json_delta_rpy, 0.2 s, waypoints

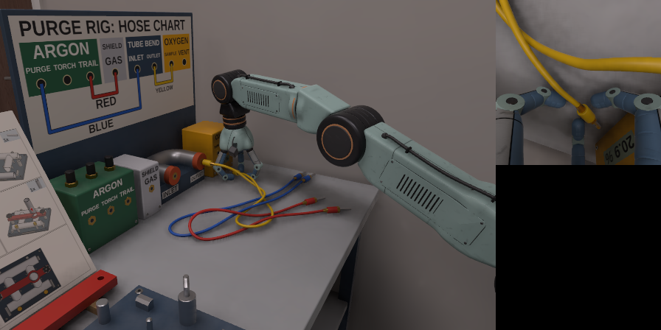R 623 -227 2, -5 -11 -99, 100 -9 -4, 37, tips 0 -27 133, 23 13 132, -23 13 133. Base. Camera 142 628 419, 44 -82 -36, -88 -48 2

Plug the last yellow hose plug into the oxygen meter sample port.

{"arm": {"position": {"x": 0.1, "y": 0.2, "z": 2.6}, "rotation": {"roll": 0.7, "pitch": -0.4, "yaw": 0.0}, "grip": 0.19, "thumb": {"thumb_x": 0.0, "thumb_y": 4.9, "thumb_z": 0.0}, "index": {"index_x": -4.0, "index_y": -1.9, "index_z": 0.9}, "middle": {"middle_x": 4.0, "middle_y": -2.0, "middle_z": 0.0}}}
